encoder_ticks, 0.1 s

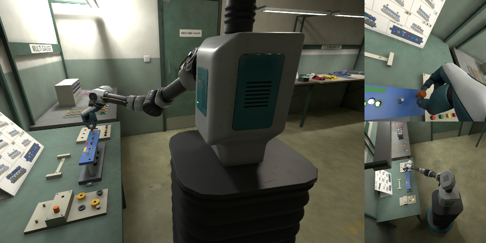R joints 35 42 57 36 -61 -5, 538 -609 136, 1 -1 -100, 95 -30 1, 7, tips 15 30 125, 16 59 126, 7 45 63, -10 42 56, -22 42 51. Torso joints 459. Base. Camera 198 423 555, -16 -91 -38, -98 18 0
2443,2523,2700,2458,1359,1995,7,15,30,125,16,59,126,7,45,63,-10,42,56,-22,42,51,459,0,0,2048

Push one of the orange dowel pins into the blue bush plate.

2443,2523,2700,2458,1358,1995,15,15,24,124,15,66,125,7,45,65,-10,41,57,-21,42,51,459,0,0,2048
